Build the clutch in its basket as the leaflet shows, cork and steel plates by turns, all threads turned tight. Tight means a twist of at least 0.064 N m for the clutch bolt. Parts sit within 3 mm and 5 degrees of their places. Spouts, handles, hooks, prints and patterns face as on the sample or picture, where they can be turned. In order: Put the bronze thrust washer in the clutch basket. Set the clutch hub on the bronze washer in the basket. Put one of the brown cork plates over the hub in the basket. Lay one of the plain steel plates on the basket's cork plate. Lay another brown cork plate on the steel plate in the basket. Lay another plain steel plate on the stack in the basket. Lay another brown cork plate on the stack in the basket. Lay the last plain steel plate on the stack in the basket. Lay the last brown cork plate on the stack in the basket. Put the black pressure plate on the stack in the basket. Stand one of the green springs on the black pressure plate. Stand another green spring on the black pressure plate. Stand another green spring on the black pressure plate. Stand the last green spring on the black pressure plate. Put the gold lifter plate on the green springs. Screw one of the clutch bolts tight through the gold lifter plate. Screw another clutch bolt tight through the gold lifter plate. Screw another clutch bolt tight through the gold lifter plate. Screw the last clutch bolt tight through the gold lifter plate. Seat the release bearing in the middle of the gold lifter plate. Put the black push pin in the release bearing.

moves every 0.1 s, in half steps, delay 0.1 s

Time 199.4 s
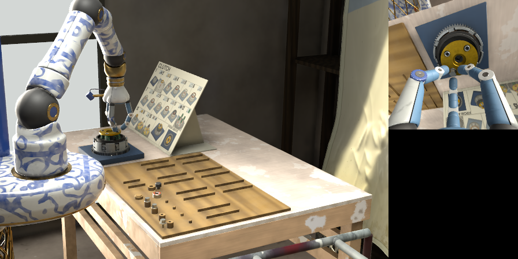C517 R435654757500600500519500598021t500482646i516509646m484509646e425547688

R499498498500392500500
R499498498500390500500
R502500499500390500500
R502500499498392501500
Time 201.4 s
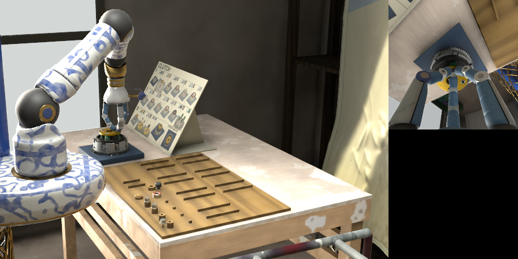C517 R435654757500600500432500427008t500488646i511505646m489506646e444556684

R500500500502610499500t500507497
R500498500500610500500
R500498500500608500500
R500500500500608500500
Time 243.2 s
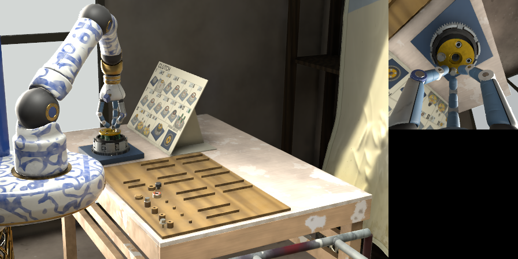C517 R430653765498600500413499549022t500481647i517510646m484509647e430554692

R502500499498392501500
R502500499500392500500
R500502500500390500500t500503500i498499500m502499500
R498502501500390500500t500505500i496498500m504498500
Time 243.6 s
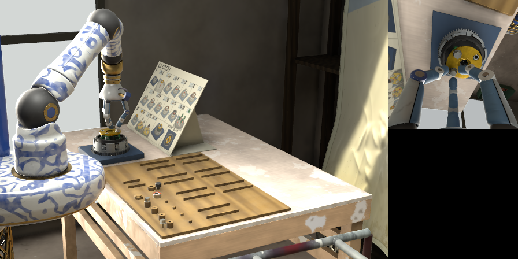C517 R430653765499600499404498471022t500481647i516510646m484509647e436557692

R500502500500392500500t500505500
R500500500500392500500t500505500i496498500m504497500
R500502500500398500500t500505500i496497500m504497500
R500502500500436500500t500505500i496497500m505497500
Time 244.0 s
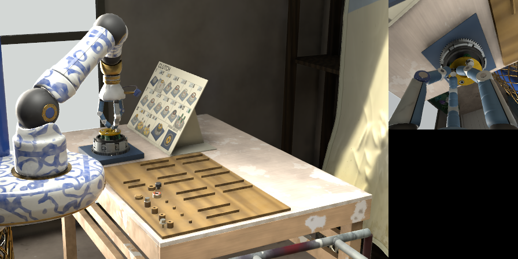C517 R430654766500600498454499411013t500487647i513508647m487507647e440561692

R499500498500484500500t500499500i496497500m501500500
R499500498500542500500t500503498i496498498m505498497
R500502500500586500500t500507496i493496495m509496495
R500500500500606500500t500509495i491496494m510495494
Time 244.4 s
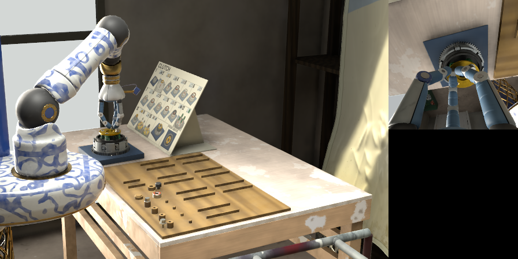C517 R430654766501600498469499405009t500487647i511506647m488506647e441561692

R500500500500610500500t500509496i490496494m510494494
R499500498500610500500m509493494
R499498498500610500500
R499498498502610499500
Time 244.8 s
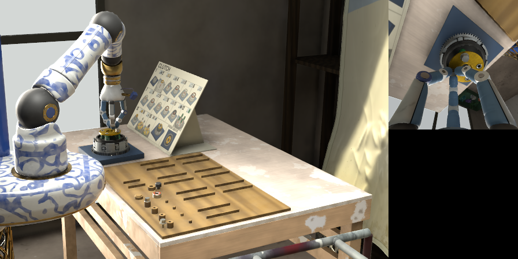C517 R430654766499600498410498455007t500489646i511506646m490506646e436558692

R500498500502608499500
R498498501500608500500
R498498501500610500500
R498498501500610500500
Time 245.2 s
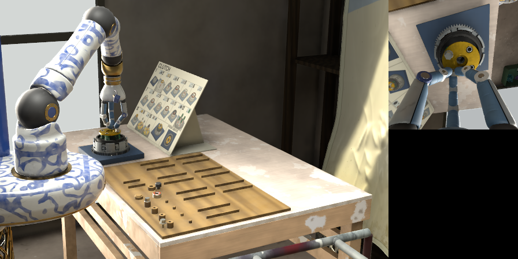C517 R430654765498600500406499533007t500489647i510506646m490506646e431555693

R500500500500610500500
R500500500500610500500
R500498500500610500500
R498498501500608500500
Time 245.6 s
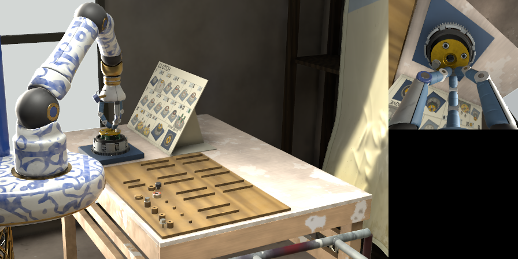C517 R430654765499600501459499591007t500489647i511506646m490506646e425552693

R498498501502608499500
R500498500502610499500
R500500500500610500500
R501500502500610500500
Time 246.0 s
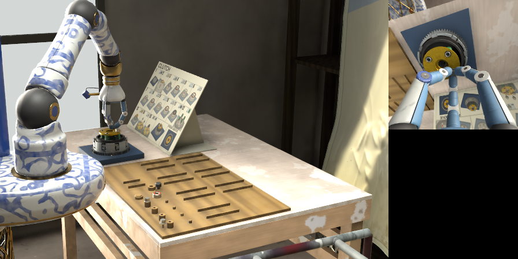C517 R430654765500600502538498593007t500489647i510506646m489506646e419551694

R501498502500610500500
R501498502500610500500e463500509
R500500500500610500500
R500500500502608499500
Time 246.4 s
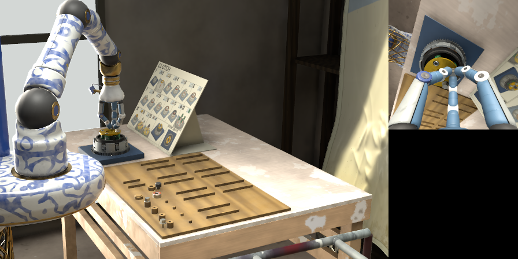C517 R430654765501600501593499537007t500489647i510506646m489506646e412551696

R500500500500608500500
R502500499500610500500m509493495
R500500500500602500500
R500498500500564500500
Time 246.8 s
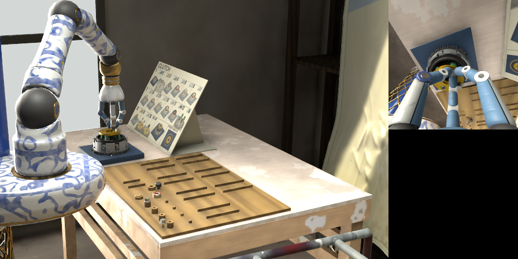C517 R430655765501600500591499458007t500489647i510506646m489506646e405552698

R500498500500524500500
hold
hold
R502500499500514500500t500510495i490494494m511491493
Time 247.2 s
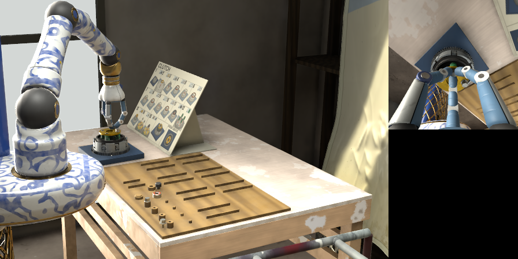C517 R430655765501600500575499434007t500489647i510506646m489506647e403552699

R502500499500530500500t500512493i487493492m514490491
R500498500500538500500
R500498500499538498500
R500498500500536500500i487492492
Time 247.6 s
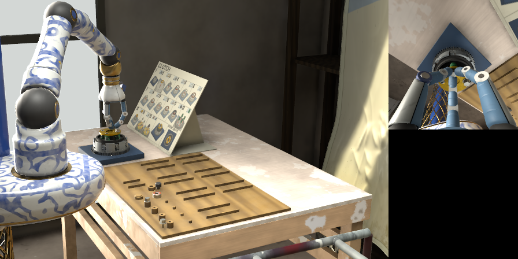C517 R430655765501600500562499422007t500490646i510506646m489505646e402552699

R501498498500536500500
R499498498500538500500
R500498500500538500500
R500498500500536500500
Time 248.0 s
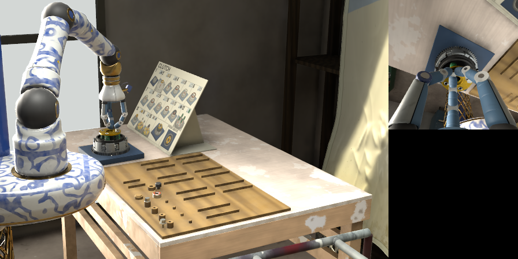C517 R430655765501600499538499408007t500490646i510506646m489506646e400553700

R500498500500538500500t500508496i491496495m509492494
R500498500500538500500
R500498500500538500500
R502498499500536500500i489496495m508490494
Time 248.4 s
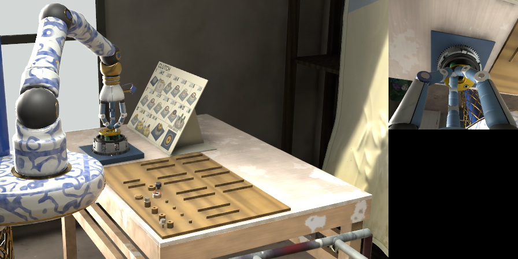C517 R430655765501600499512499401007t500489646i511505646m490507646e398554700

R502498499500536500500
R500498500500538500500t500510495i487496494m509489493
R500498500500538500500t500511494i485496492m510488492
R502500499500538500500t500512494i483496491m511486491
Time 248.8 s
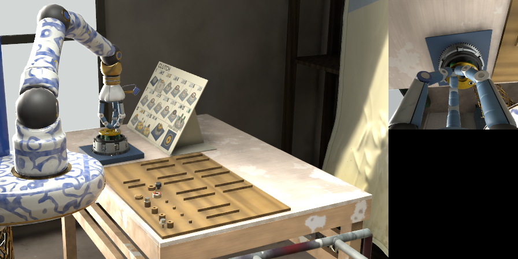C517 R430655765501600499484499401008t500489646i512505646m490507646e397555701

R501498498500534500500e481510506
R499498498500522500500
Ri483497492
R500500500500500500500
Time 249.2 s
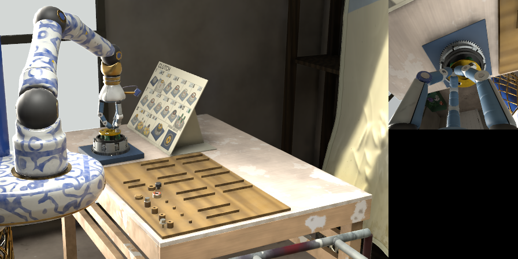C517 R430655765500600499462499407007t500489646i512504646m491507646e394556702

R500500500500498500500i482498491m510485491
hold
hold
hold
Rt500510495i485498493m509487493
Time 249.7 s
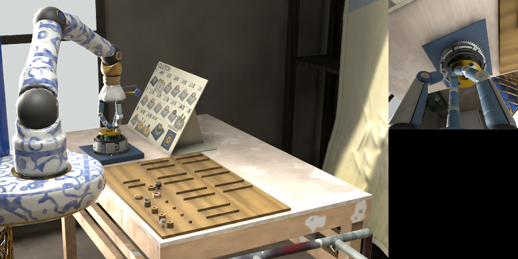C517 R430655765500600499463499407009t500488647i513505646m490508646e394556702

Rt500504498i493500497m504494497
Rt500499500i500501500m499500500
Rt500499500i501501500m499500500
Rt500498500i501501500m498501500
Rt500498500i501501500m498501500
Rt500495500i503503500m496502500
Rt500495500i504504500m495501500
Ri502503500
Rt500498500
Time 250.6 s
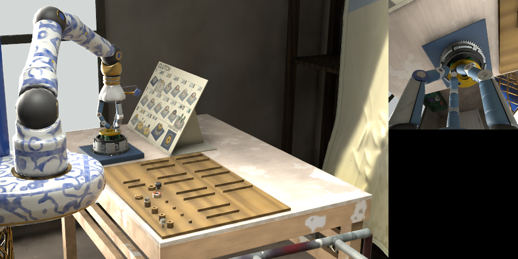C517 R430655765500600499463499407020t500482647i517508646m485510646e394556702

hold
Ri500501500
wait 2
R501486498
R502474493500498500500
R506474479500492500500
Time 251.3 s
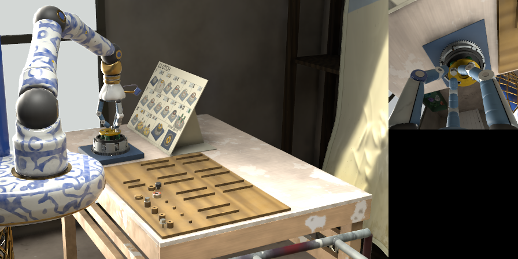C517 R431653765500600499463499407022t500481647i517509647m484510647e394556701

R513482459500484500500i499500500m500499500
R520490435500474500500
R527496417500468500500
R531500403500466500500
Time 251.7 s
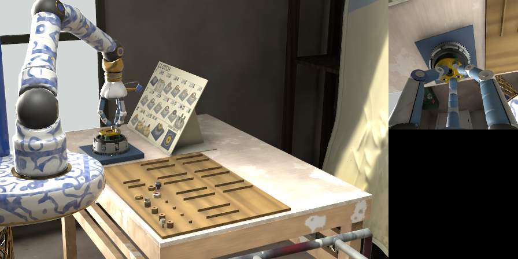C517 R434650755500600499477499403021t500481647i516509647m484509646e395549696

R533502400498466501500
R528504412498470501500
R522506429498472501500
R522506433498470499500
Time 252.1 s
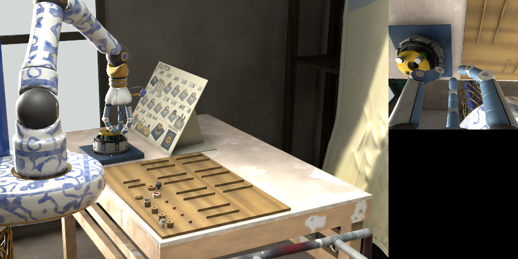C517 R440650735500600499500499400021t500481647i516509647m484509646e399539685

R524508426498466499500
R527510417500462500500
R529512410500462500500
R530512405500462500500
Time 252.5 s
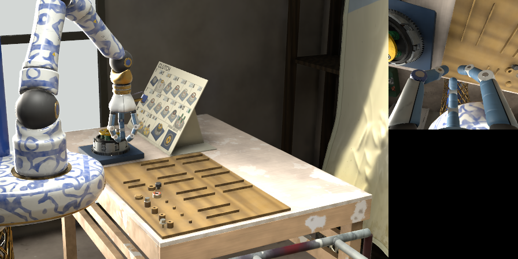C517 R445652719501600499526499403021t500481647i516509647m484509646e404533677

R530512405498462501500
R532512405498462501500
R532512405500462500500
R530512403499460498500
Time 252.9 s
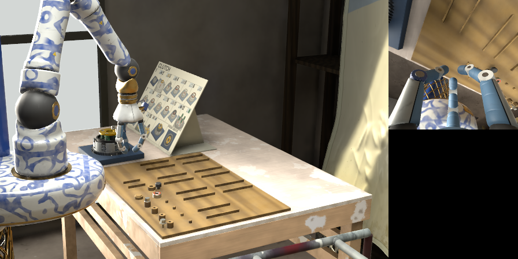C517 R451655699500600500552500414021t500481647i516509646m484509646e410529668

R530512403498460499500
R530512405498462501500
R532512405498462501500
R532512405499462498500
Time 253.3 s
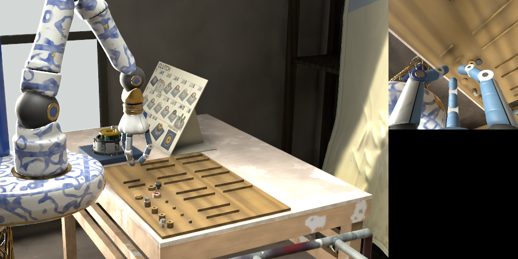C517 R458658678500600500574500432021t500481647i516509646m484509646e416527659

R530512405499462498500
R532514405498460501500
R532514405498462501500
R527512417498466499500
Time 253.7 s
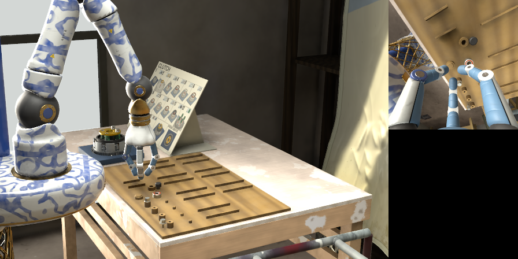C517 R464660658500600500590500456021t500481647i516509646m484509646e423526652

R520508434498472499500
R515510452498478499500
R512516465498484501500
R506522479500492500500
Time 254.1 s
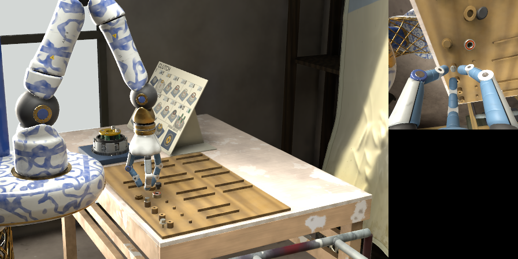C517 R468663645501600500597499474021t500481647i516509646m484509646e429527646

R503524491
R501516496
R502506499
hold
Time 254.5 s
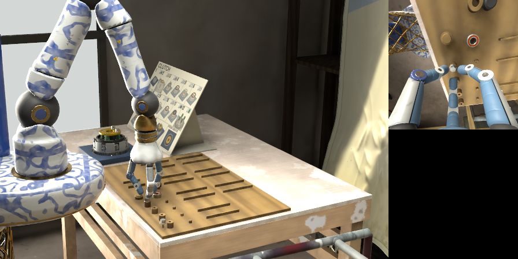C517 R469667642501600500597499476021t500481647i516509646m484509646e434530645

R500500500
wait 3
R498508501498496501500
R498518499
R500524500500496500500
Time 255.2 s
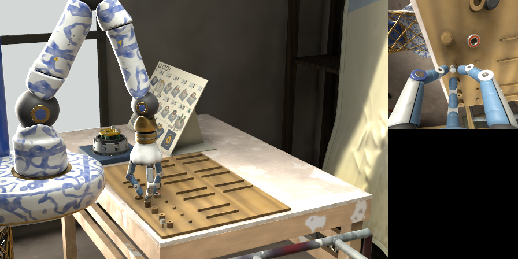C517 R469668642500600499597499477021t500481647i516509646m484509646e435530645

R500522500500498500500
R500512500
hold
hold
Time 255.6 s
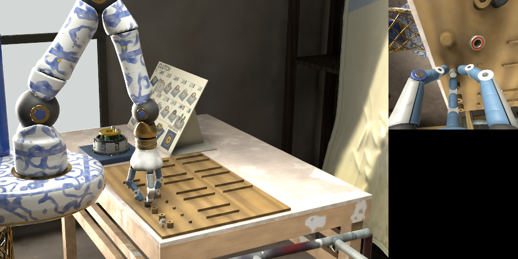C517 R469672642500600499598500478021t500481647i516509646m484509646e440532646

Rt500503500i498499500m502499500
Rt500505500i496497500m504498500
Rt500505500m504498500
Rt500505500i496497500m504498500
Rt500505500i496498500m504498500
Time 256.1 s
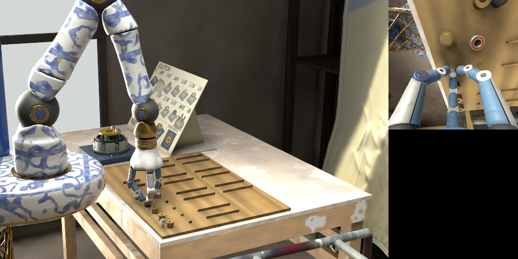C517 R469672642500600499598499478014t500485647i513507647m487508647e440532646

Rt500505500i495498500m504498500
Rt500502499i497499499m502499499
Rt500505497i494496496m506496496
Rt500506496i491494494m509495494
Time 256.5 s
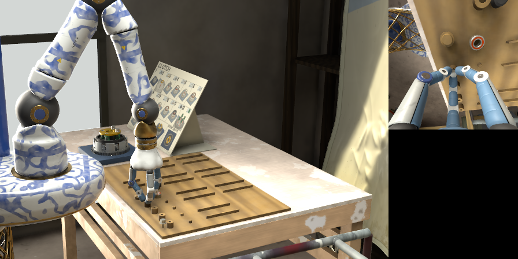C517 R469671642500600499598499478009t500488648i511507648m488507647e440532646

Ri492495495
Rm508496496
hold
hold
